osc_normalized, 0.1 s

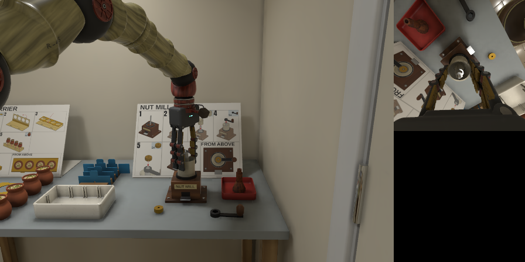R 765 -43 123, 0 0 -100, -94 35 0, 56. Camera -50 -372 444, 91 32 -25, 33 -94 -2

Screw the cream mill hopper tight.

[0.000, 0.000, 0.000, -0.001, 0.000, -0.015, 0.28]
